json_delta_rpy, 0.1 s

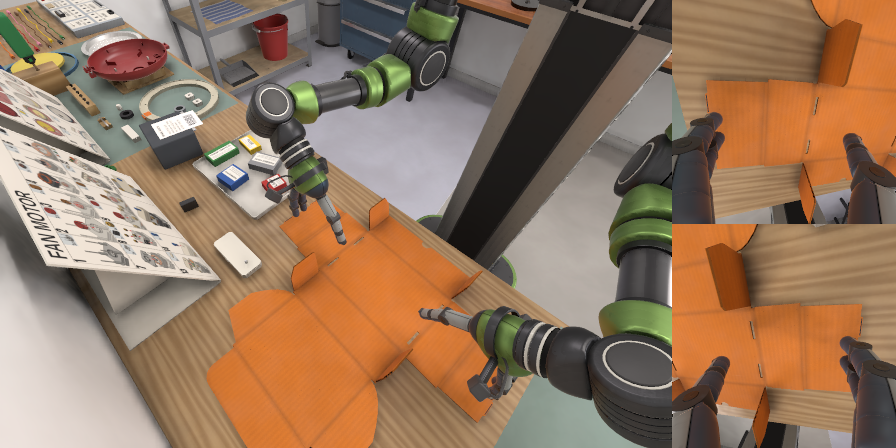R 509 -170 866, 0 22 -97, 0 -97 -22, 122, tips 0 -70 147, 12 69 148, -12 70 148. L 508 180 866, 0 -23 -97, 0 -97 23, 126, tips 0 75 146, 12 -74 147, -12 -73 147. Base. Camera 751 143 1391, -41 -43 -80, -74 68 1

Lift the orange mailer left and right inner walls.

{"right": {"grip": 1.00}}
